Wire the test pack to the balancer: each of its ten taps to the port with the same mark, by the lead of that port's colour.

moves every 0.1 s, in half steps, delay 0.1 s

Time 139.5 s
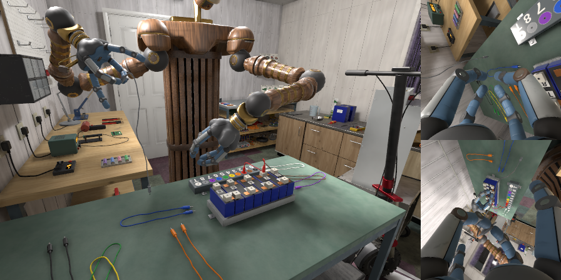C519 R424513438570571489519497598006t500487662i616500677m500513662r384500677e325521516 L491576427430571511560550562030t500525679i525500679m500475679r475500679e615512491

R526548497e539580472
R528548499e550588466
R532552499e549582476
R542568498e544568490
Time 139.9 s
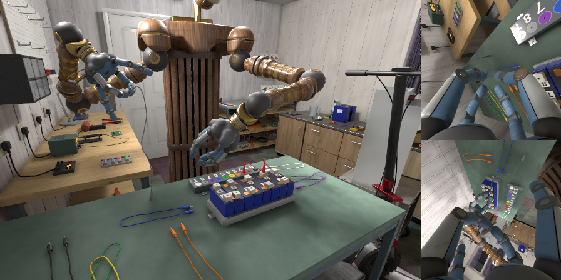C519 R430524436570570489519497598006t500487662i616500677m500513662r384500677e334540510 L491576426430571511560550562030t500525679i525500679m500475679r475500679e615512491

R552582496e544566500
R560594493e550570504
R564600493e555570509
R564602493e559568513
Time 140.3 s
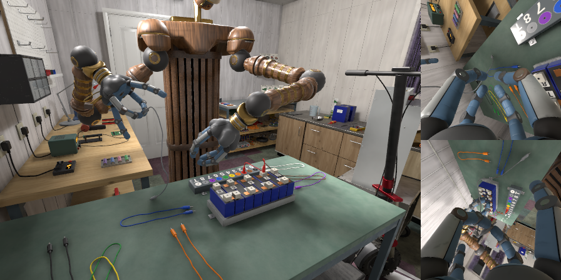C519 R442544435570570489518496598006t500487662i616500677m500513662r384500677e345556510 L491576427430571511560550562030t500525679i525500679m500475679r475500679e615512491

R564602491e559564515
R566602491e559558515
R566600493e549546516
R564590493e530528509
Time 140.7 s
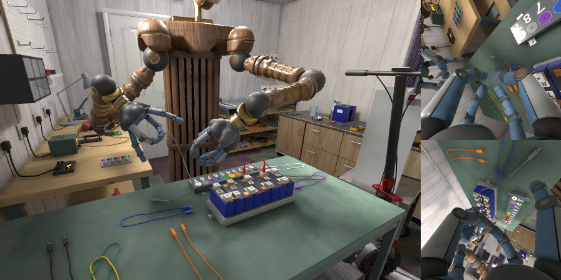C519 R456567433570570489518496598006t500487662i616500677m500513662r384500677e358571515 L491576427430571511560550562030t500525679i525500679m500475679r475500679e614512491

R560578493
R558570491
R560562491
R560542491
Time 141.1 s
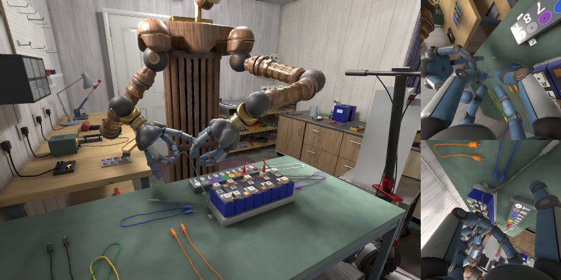C519 R470584431570570489518496598006t500487662i616500677m500513662r384500677e366578516 L491576427430571511560550562030t500525679i525500679m500475679r475500679e614512491

R560522491
R554496491
R546474494
R540464494
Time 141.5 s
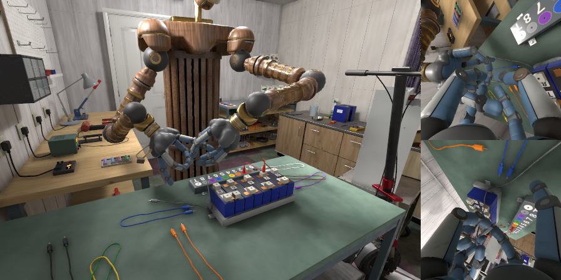C519 R483587428570571489519497598006t500487662i616500677m500513662r384500677e372581510 L491576426430571511560550562030t500525679i525500679m500475679r475500679e614512491

R534464494e520500457
R520478499
R508492502
hold
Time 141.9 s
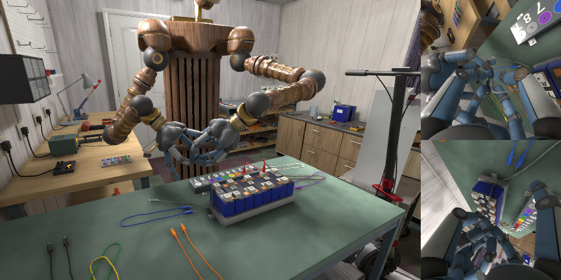C519 R488582427570571489519497598006t500487662i616500677m500513662r384500677e376581502 L491576426430571511560550562030t500525679i525500679m500475679r475500679e614512491

hold
hold
hold
R500500502
R498500502 Li500501501
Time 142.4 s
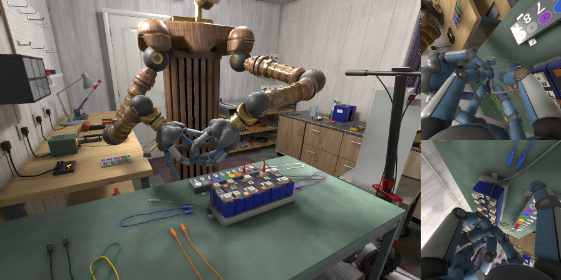C519 R488582427570571489519497598006t500487662i616500677m500513662r384500677e376581502 L491576427430571511560550562030t500525679i525500679m500475679r475500679e614512491

hold
R500498502
hold
Li500500499
Lt500495500i494500499m500505500r505500500
hold
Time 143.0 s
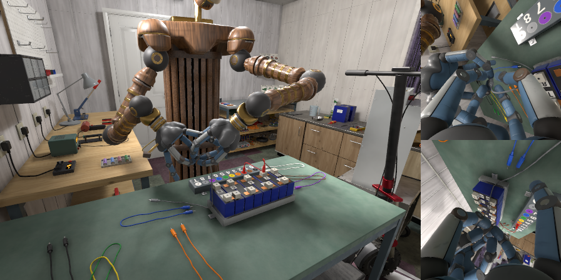C519 R488582427570571489519497598006t500487662i616500677m500513662r384500677e376581503 L491576426430571511560550562030t500525679i525500679m500475679r475500679e614512491

Lt500495500m500505500r505500500
Lt500495500i494501500m500505500r505500500
Lt500495500i494501500m500505500r505500500
Lt500495500i494501500m500505500r505500500
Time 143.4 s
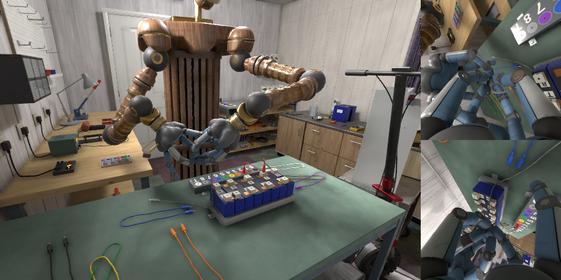C519 R488582427570571489519497598006t500487662i616500677m500513662r384500677e376581503 L491576427430571511560550562019t500519679i521499679m500480679r480500679e614512491

Lt500495500i492501499m500506500r506500500
Lt500495499i491501498m500506499r501500499
Lt500500499i490501498m500506499
Lt500500499i491501498m500501499
